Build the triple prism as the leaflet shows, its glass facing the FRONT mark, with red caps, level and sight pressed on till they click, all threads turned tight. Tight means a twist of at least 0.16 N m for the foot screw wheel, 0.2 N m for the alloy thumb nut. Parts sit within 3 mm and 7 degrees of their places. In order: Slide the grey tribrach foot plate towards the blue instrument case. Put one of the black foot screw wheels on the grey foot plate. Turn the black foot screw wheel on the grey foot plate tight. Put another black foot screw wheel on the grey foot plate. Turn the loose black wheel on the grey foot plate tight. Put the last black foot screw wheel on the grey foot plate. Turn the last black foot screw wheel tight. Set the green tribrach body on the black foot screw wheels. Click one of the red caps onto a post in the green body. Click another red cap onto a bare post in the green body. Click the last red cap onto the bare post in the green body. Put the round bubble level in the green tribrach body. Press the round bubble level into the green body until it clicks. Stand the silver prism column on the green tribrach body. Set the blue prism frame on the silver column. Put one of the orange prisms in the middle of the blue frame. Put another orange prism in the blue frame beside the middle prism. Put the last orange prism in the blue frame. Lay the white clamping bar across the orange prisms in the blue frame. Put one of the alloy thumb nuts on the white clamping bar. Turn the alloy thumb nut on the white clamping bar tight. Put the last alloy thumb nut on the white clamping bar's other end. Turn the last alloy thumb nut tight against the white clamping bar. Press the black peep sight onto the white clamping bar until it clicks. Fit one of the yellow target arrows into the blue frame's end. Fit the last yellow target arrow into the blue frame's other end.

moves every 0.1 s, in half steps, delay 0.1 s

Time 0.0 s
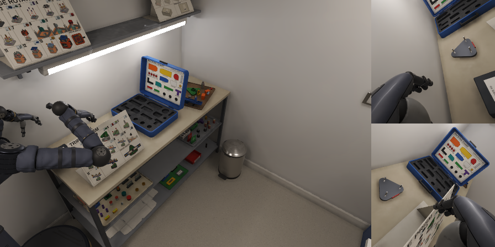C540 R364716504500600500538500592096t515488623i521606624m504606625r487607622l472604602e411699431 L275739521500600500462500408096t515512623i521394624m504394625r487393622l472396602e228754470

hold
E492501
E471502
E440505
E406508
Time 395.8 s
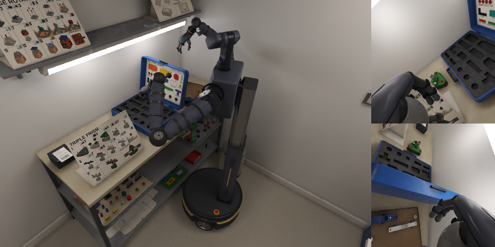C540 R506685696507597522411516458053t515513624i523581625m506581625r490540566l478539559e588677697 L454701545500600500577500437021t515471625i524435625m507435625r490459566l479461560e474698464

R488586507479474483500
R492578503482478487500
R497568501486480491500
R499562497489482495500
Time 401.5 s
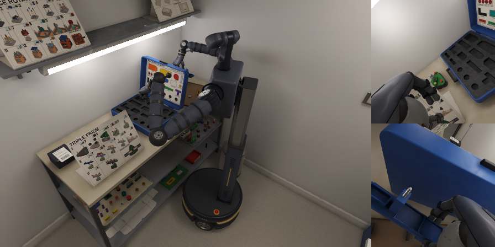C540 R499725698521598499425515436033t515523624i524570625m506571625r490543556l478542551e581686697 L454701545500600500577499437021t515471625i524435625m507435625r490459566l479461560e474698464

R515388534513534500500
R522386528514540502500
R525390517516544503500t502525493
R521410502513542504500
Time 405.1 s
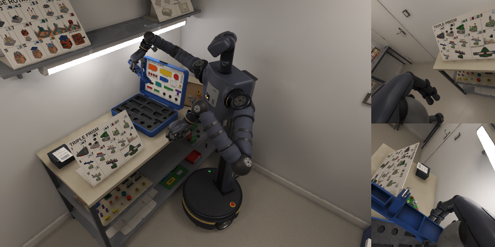C540 R429681601499599513418506442033t515523624i523570625m507571625r490543556l478542551e483674665 L500701461501600500599499513021t515471625i524435625m507435625r490459566l479461560e576698420

R501498504 L501500502 B500500528
L499500502 B500500518
R501498504
L499498502
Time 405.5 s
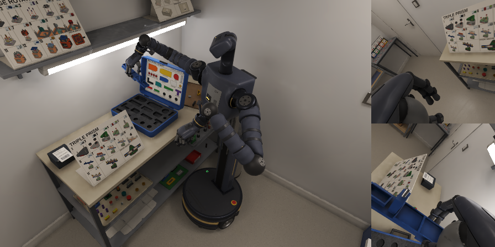C540 R426681590498599512423506436033t515523624i523570625m507571625r490543556l478542551e477674659 L507701456500600500598499520021t515471625i524435625m507435625r490459566l479461560e584698421

hold
hold
hold
hold
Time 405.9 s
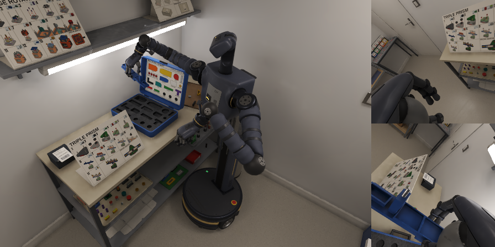C540 R426681590498599512423506437033t515523624i523570625m507570625r490543556l478542551e477674660 L507701457501600500598499520021t515471625i524435625m507435625r490459566l479461560e583698421

R486510495497512495500
R471524492491526490500
R454544488488540484500
R441554487487550480500
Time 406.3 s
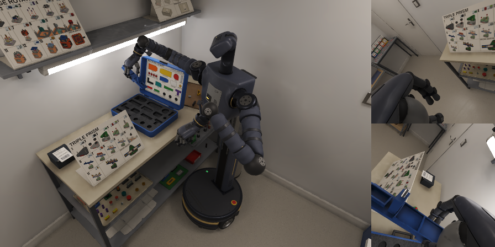C540 R422685589504600508416508447033t515523624i523570625m507570625r490543556l478542551e474676657 L507701456500600500598500520021t515471625i524435625m507435625r490459566l479461560e583698421

R441560487490550482500
R448556488493548487500
R453554491496544491500
R457550494499540494500
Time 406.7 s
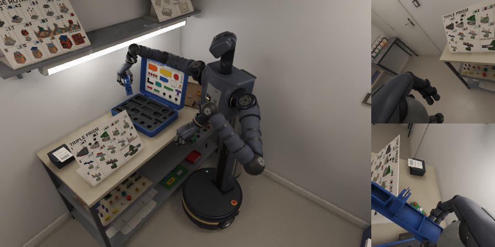C540 R411698586518598497404517479033t515523624i523570625m506571625r490543556l478542551e468681651 L507701456501600500598499520021t515471625i524435625m507435625r490459566l479461560e583698421

R459550493501538496500
R459546493501536498500
R457548494502536500500
R455550492500538500500
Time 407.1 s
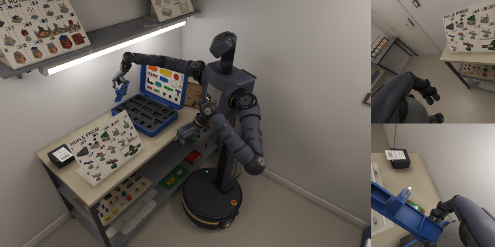C540 R403707585520598492402520503033t515523624i523570625m506571625r490543556l478542551e465684647 L507701456501600500598499520021t515471625i524435625m507435625r490459566l479461560e583698421

R442566489500550502500
R429578488502560501500
R433580487502556501500
R446570488503548503500e477524444
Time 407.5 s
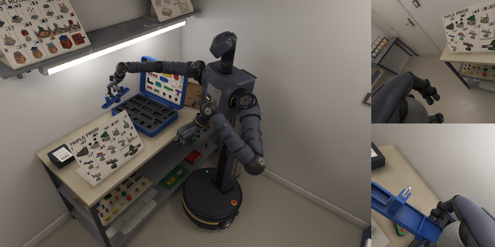C540 R388724582515598485412520543033t515523624i523570625m506571625r490543556l478542551e458693633 L507701457500600500598500520021t515471625i524435625m507435625r490459566l479461560e583698421

R463558490505536505500e483518455
R476544493505528505500e486516460
R480550494507528504500e488518458
R478560495510532506500
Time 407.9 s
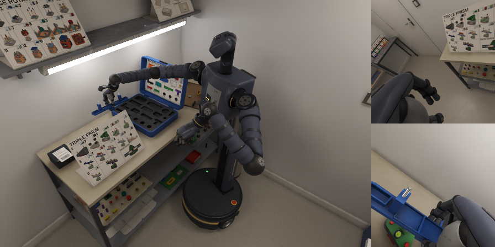C540 R380736580509598485425517565033t515523624i523570625m506571625r490543556l478542551e454697623 L507701456501600500598499520021t515471625i524435625m507435625r490459566l479461560e583698421

R480568492514534507500
R486568493516534507500
R494554493518530506500
R499534496516524507500
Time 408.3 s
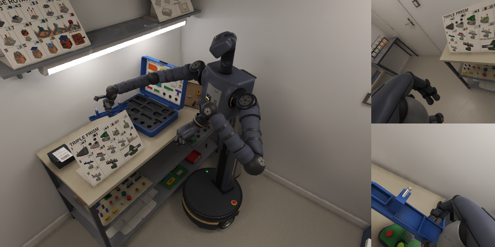C540 R376751579503600494443506582033t515523624i523570625m506571625r490543556l478542551e453702611 L507701456501600500598499520021t515471625i524435625m507435625r490459566l479461560e583698421

R501514498509514504500
R502502501
R500496502502500501500
hold
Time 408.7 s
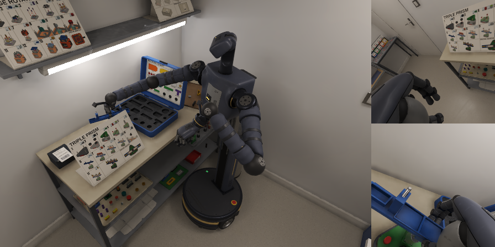C540 R376755579500600500451500587033t515523624i523570625m506570625r490543556l478542551e452703607 L507701456501600500598499520021t515471625i524435625m507435625r490459566l479461560e583698421

R502498500
hold
R500504500
R498510500502500501500
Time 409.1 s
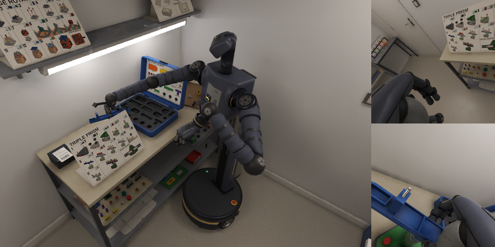C540 R376755579500600501450499587033t515523624i523570625m506570625r490543556l478542551e452703607 L507701456501600500598499520021t515471625i524435625m507435625r490459566l479461560e583698421

R498512500
R500512500
R502518500
R502524500
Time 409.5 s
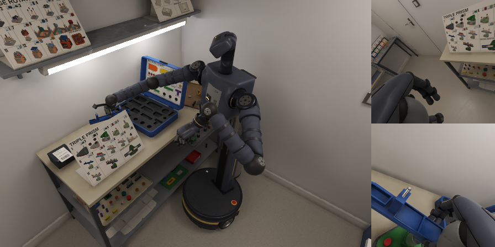C540 R375758580499600502450498587033t515523624i523570625m506570625r490543556l478542551e453705606 L507701456501600500598499520021t515471625i524435625m507435625r490459566l479461560e583698421

R502522500
R500512500
R500504500
hold
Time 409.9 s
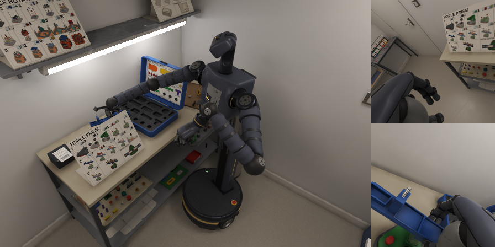C540 R375762579499600502450498587033t515523624i523570625m506570625r490543556l478542551e453706605 L507701456501600500598499520021t515471625i524435625m507435625r490459566l479461560e583698421

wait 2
R500502500t501512498i499494499m500493498
Rt500499500i500499500m500499500
Rt500499500i500502500m500502500
Rt500498500i500503500m500503500
